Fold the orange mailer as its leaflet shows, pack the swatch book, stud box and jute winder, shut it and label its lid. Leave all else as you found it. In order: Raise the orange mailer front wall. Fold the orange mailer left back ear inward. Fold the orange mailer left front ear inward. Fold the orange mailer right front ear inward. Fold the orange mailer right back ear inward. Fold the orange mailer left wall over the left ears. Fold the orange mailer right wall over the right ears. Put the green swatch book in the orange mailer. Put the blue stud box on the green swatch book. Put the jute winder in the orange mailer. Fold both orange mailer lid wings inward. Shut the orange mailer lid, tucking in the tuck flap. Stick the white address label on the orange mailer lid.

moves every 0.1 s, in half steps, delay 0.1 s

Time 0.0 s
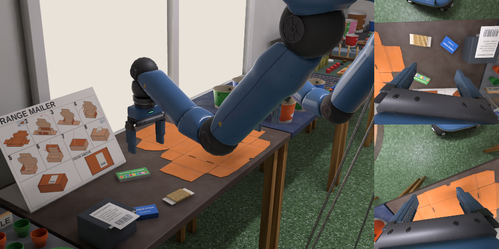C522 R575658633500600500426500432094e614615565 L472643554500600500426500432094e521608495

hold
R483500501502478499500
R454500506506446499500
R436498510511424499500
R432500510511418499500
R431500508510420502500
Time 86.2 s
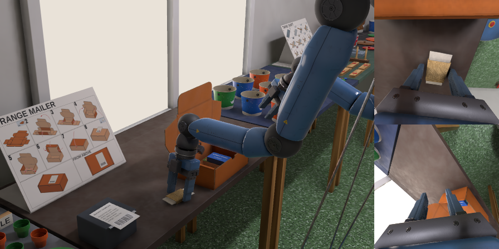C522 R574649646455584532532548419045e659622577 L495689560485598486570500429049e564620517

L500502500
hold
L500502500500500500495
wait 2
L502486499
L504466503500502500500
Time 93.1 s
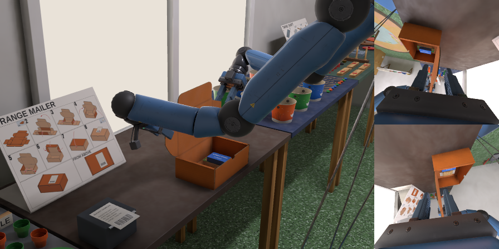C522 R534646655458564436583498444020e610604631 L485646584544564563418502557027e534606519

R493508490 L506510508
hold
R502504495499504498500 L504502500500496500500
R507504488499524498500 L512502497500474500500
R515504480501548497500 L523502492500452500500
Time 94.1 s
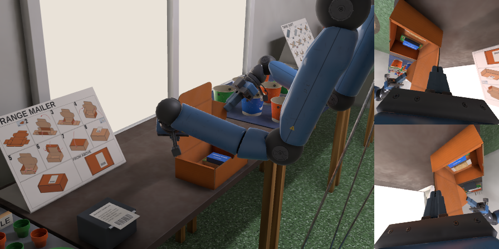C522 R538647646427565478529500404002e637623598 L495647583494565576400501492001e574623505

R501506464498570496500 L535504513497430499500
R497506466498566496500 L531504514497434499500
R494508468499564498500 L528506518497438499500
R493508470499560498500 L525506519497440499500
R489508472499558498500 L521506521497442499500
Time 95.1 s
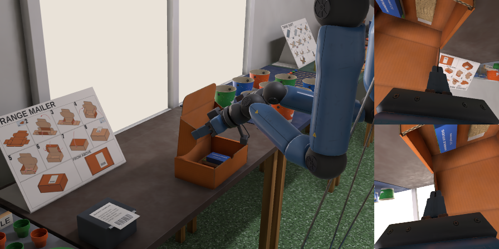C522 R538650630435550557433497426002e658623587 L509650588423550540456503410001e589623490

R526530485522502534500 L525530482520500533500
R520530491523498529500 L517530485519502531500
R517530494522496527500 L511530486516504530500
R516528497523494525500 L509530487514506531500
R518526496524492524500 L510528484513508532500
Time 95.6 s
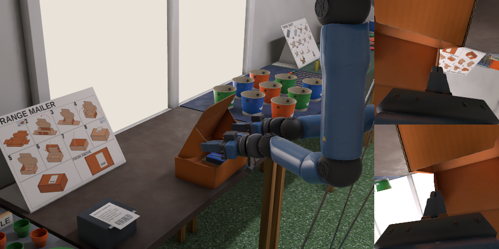C522 R544658627423516562437494423002e665622588 L515658584414516549451505413001e591622484

R516524497523492520500 L508526485511508528520
R510516498515494513500 L505518491507504519500
L501506497
R498498501 L500500500500500500500
L503498496
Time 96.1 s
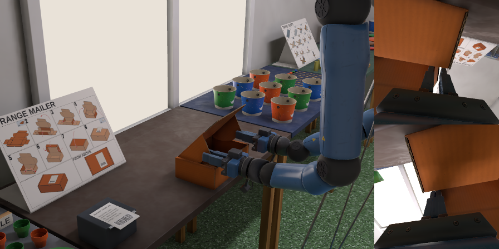C522 R547662626419499558442498419002e664622587 L517662582416498554446502416021e590623485

L526496475
L548492451500498500538
L524476447488490493500
L483460455472480482500
L465454463466478479500
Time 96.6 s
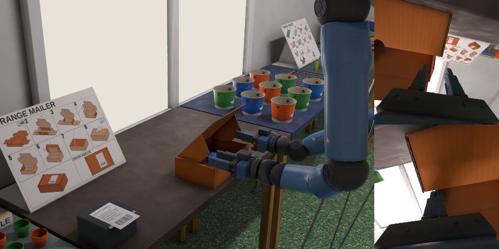C522 R547662626419499558442498419002e664622587 L522659572413506550450498413057e593620473

L472456478460490481500
L480460490456502485500
L484462494454508486500
L486462498453514489500
L486460504453518489500
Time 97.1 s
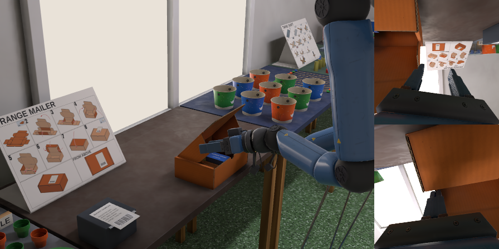C522 R547662626419499558442498419002e664622587 L515647568415536538451471418059e597619473

L486460507453518489500
L488460512452526492500
L490460516450536492500
L489458519447542492500
L492456530443550491500
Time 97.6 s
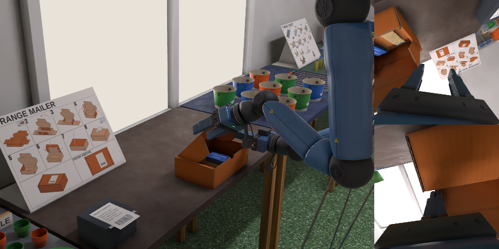C522 R547662626419499558442498419002e664622587 L512636570428560536431445453059e594622486

L498454547438560494500
L510458568438568496500
L525466586441572497500
L541482598457556498500
L554496601475534498500
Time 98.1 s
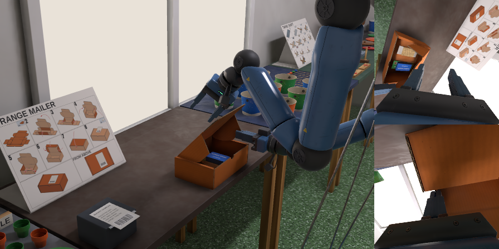C522 R547662626419499558442498419002e664622587 L515625588451581533424442531059e576622515

L563504596485520501500
L562508590491512500500
L544508561496506500500
L520506528
L505504506500502500500
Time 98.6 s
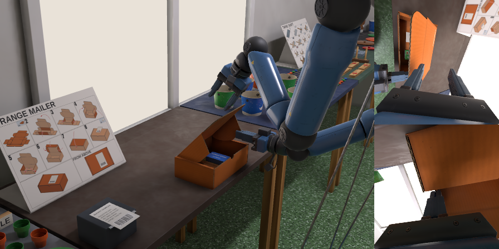C522 R547662626419499558442498419002e664622587 L529626610456585529430447548059e576619528

hold
hold
hold
L516516492499498498500
L528532485498498496500
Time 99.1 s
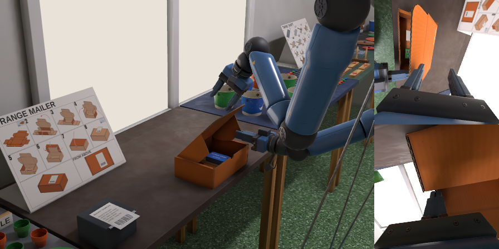C522 R547662626419499558442498419002e664622587 L530627610456585530430447548059e577619527

L527540483497498495500
L520542486
L512548492496500495500
L505550497496500495500
L498550501497500495500
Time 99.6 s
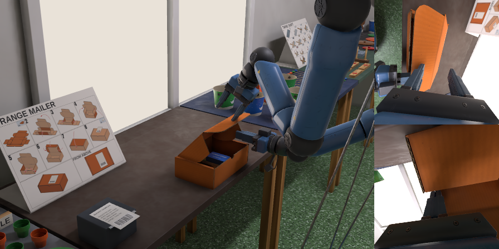C522 R547662626419498559441498419002e664622587 L535638607459587527428451548059e579621521

L491546504
L488538508498500496500
R500498500500500500520 L488530508496500495500
L489520505
hold
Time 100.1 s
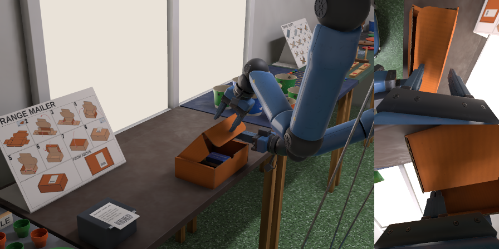C522 R547662626419499558442498419002e664622587 L533647609462589525426455549059e578621522

hold
hold
hold
R505502497
R534498484
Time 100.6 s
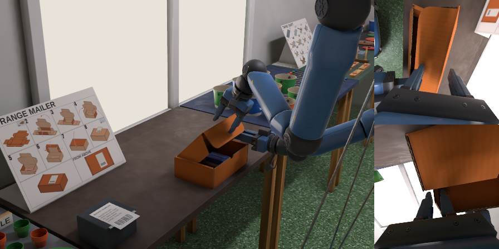C522 R547662626419498558442498419022e664622587 L533647608463589525426455550059e578621522

R563494479497502499478
R559492512490516487500
R540492552481530474500
R529494571476534467500
R518498567473530466500
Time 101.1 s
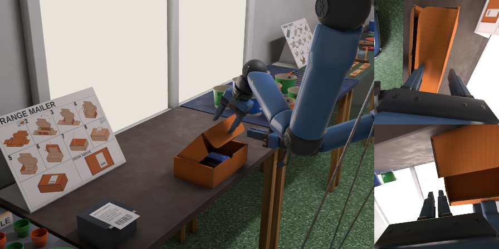C522 R560660631429515569430498429000e675619586 L533647608462589525426455550059e578621522

R507502557470524465500
R500502551470520465500
R492502544471512463500
R479504536473494457500
R467504533475480456500
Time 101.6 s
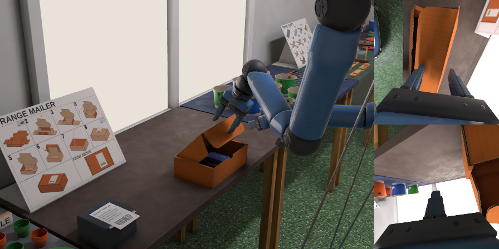C522 R561660645453554570419507441000e663622583 L533647608463589525426455550059e578621522

R459502530478472457500
R449500524480456458500
R442500518481440460500
R433502514481428465500
R427502510482418466500
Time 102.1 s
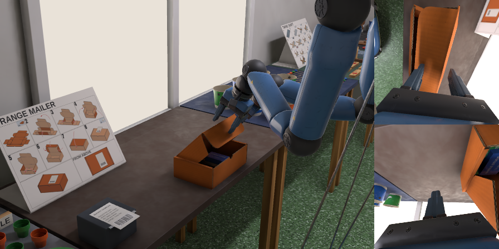C522 R548661652458582539455518413000e639623593 L533647608463589525426455550059e578621522

R424504503483412473500
R423506496484410479500
R423510487484410485500
R426514479485414492500
R435520469486422498500
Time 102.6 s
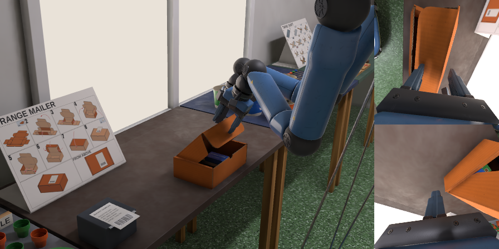C522 R527663652465593491538505408000e611613613 L533648608463589525426455550059e578621522

R442528456489434501500
R446534450490442502500
R448542436495454503500
R451554419499470503500
R473548424501484502500 L500508500500500500500
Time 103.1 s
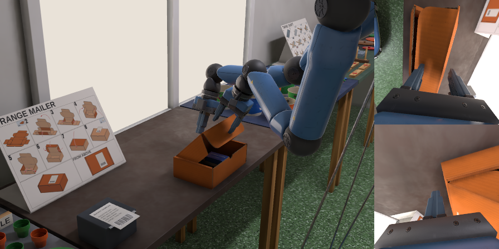C522 R511672638476591466581499441000e590598619 L533648609463589525426455550059e578621522

R501528445501494502500 L503518496499500498500
R512514470 L506526495
L505530497
L504532498
L502530499502500504500
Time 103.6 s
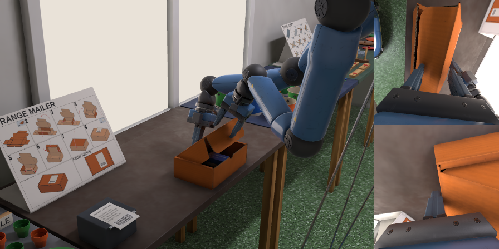C522 R509677628477591465583500445000e592601615 L534653607464590524425456550060e579621520

L502524499
hold
L496504502
hold
hold
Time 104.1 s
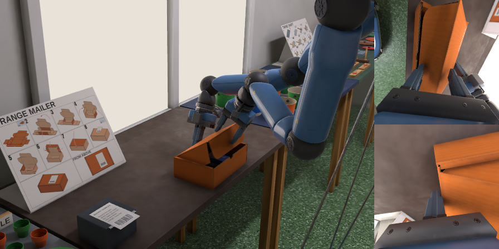C522 R509677628477591465583500445000e592601615 L535657607463589525426455550060e579622518

L493514503500500500500
L490528507499500498500
L493530503
L500526500
L505524496
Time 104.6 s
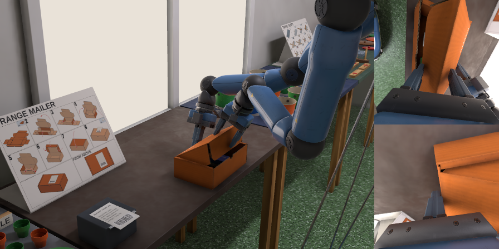C522 R509677628477591465583500445000e592601615 L534662608464590524425456550060e579622518

L505522496500500500525
L505518496
L505514496503498501500
L508514494
L510516493500500500500
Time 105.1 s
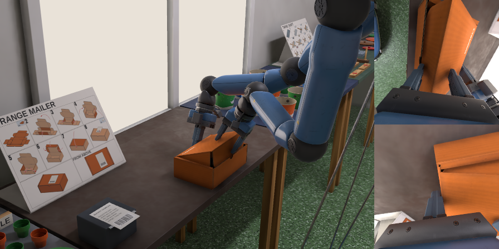C522 R509677628477591465583500445000e592601615 L536666606462589525426455549065e580623515

L512522492
L515530491
L514534491
R500500500 L508532494
L505528496
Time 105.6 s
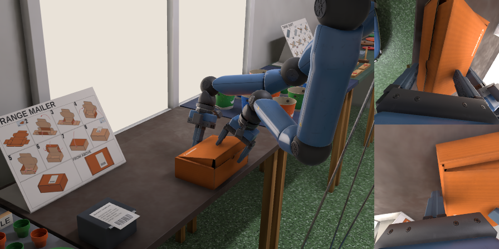C522 R510678628477591465583500445000e592601615 L539672604462589526426454549086e582623512

L503524496
L502514499
hold
hold
R500478509 L503458496
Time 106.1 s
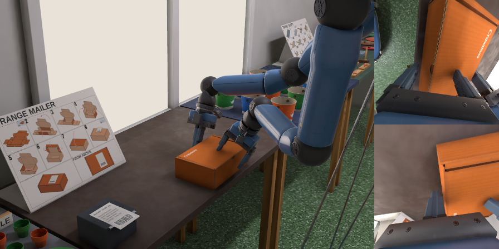C522 R510678628477591465583500445000e592601615 L539676604462589525426454549086e582623512

R500456518 L504420489504500503460
R501448522 L493428457523500520460
R503450521500500500540 L480454419541502540460
R524446518500502500540 L463462393547502549460
R553442515500504500540 L450462384543502549473
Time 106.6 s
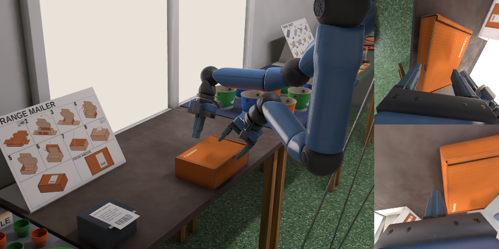C522 R510666633477591465583500444000e596603616 L536662592447573542437432538060e589623485

R585464516500508500540 L434468387533496542500
R602490520500512500540 L418474395526488536500
R612502523497516499540 L402482404522482532500
R612500523497520499540 L394486411518478529500
R611498521500518500540 L383488420515478526500
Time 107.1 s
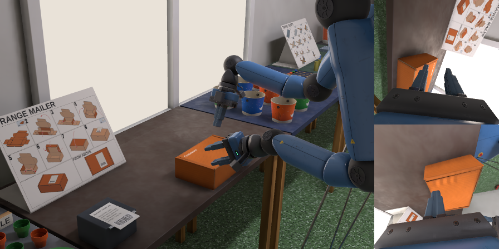C522 R535659638472591468576500435005e618617609 L514656564423538552463408512040e608617473

R606496519500514500533 L373488431515480526500
R571496511499510498500 L371488437513488527500
R529500504 L375490437508496527500
L394486430506502522500
L420486423503508516500
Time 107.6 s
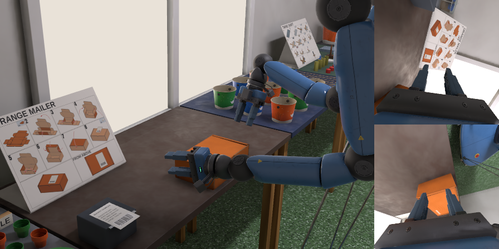C522 R554658641469591471570500428045e629621604 L482653546412512546485401498040e603622494

L443490416499510512500
L459488398498510510500
L473486380496508506500
L484486373495506503500
L493490373493506499500
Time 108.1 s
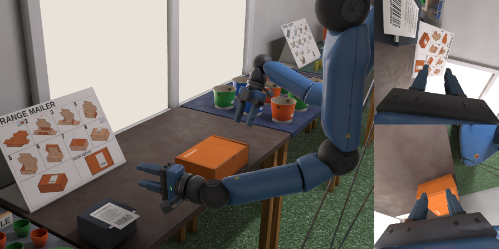C522 R554659641470591471570500428045e629621604 L469650519416505554494400500040e592624502

L502492377492504497500
L505494394493502494500
L505494436496502495500
L502496475
L500498496
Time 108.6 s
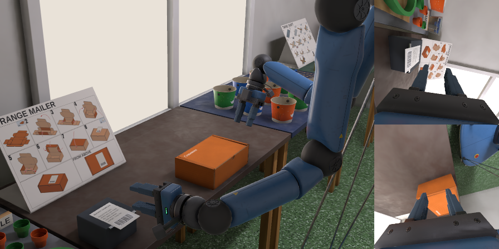C522 R554659641470591471570500428045e629621604 L469648493418511557491401506040e584624499

hold
hold
hold
L504530503502500504490
L507562506503500507500
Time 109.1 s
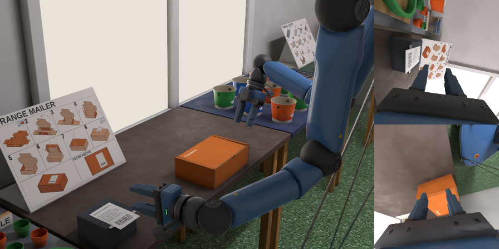C522 R554659641470591471570500428045e629621605 L469649493418510557492401506040e583624499

L506576508506500508500
L502574508505502506500
L489570514503502505500
L475560523502500504500
L464536528
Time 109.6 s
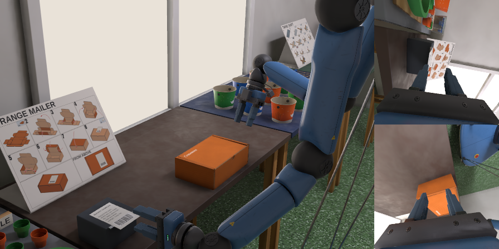C522 R554659641470591471570500428045e629621605 L468669496418502558498400501030e573623494

L461512529500500500470
L469500523
L482498513
L494500505
hold
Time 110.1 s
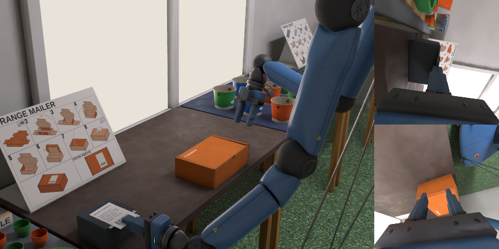C522 R554659641470591471570500428045e629621604 L461671501418501558499400501000e567622492

hold
hold
L495486503
L495472503
L495456503
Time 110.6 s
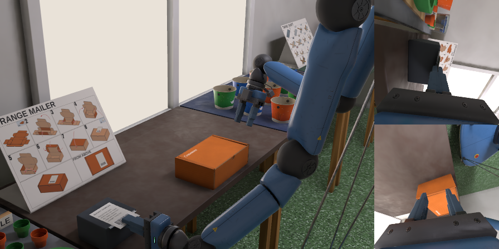C522 R554659640470591471570500428045e629621605 L461670501418501558499400501000e569622493

L500446509
L506436541500506500500
L510438577500510500500
L508460602500500500500
L507484605500490500500
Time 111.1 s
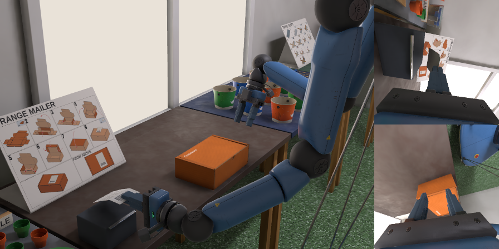C522 R554659641470591471570500428045e629621605 L461655514420502561498400502000e581624499

L507498572500490500500
L503500530
L501500506
hold
hold
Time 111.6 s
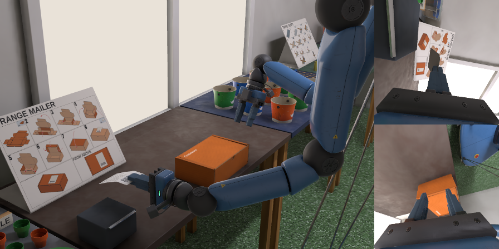C522 R554659641470591471570500428045e629621605 L463654527417502556498400501000e586624500

hold
B500499499
B500497489
B500492472
B501487455
